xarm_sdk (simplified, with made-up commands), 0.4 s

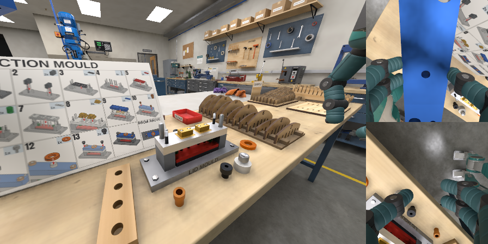R 381 -201 1021, 1 0 -100, -100 -1 -1, 33, tips 0 -26 146, 12 25 147, -12 25 147. L 365 340 1182, 0 0 -100, 96 -26 0, 50, tips 0 32 145, 12 -35 146, -12 -35 146. Base. Head 7 22. Camera 201 12 1079, 92 11 -37, 12 -99 0
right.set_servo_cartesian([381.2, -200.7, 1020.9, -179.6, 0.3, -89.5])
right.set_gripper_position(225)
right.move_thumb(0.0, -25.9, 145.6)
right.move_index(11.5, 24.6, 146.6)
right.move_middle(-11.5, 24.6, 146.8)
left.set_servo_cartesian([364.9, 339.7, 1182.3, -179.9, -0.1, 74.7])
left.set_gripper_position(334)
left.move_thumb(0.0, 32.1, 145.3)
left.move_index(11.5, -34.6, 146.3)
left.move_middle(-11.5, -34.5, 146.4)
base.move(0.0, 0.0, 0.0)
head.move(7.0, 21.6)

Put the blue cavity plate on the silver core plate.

right.set_servo_cartesian([380.7, -201.0, 1020.3, -179.6, 0.3, -89.5])
right.set_gripper_position(231)
right.move_thumb(0.0, -26.8, 145.6)
right.move_index(11.5, 24.8, 146.5)
right.move_middle(-11.5, 24.8, 146.7)
left.set_servo_cartesian([404.6, 241.6, 1184.4, -180.2, 0.1, 90.9])
left.set_gripper_position(234)
left.move_thumb(0.0, 2.0, 134.3)
left.move_index(11.5, -8.1, 139.4)
left.move_middle(-11.5, -8.0, 139.5)
base.move(-0.2, 0.1, 0.0)
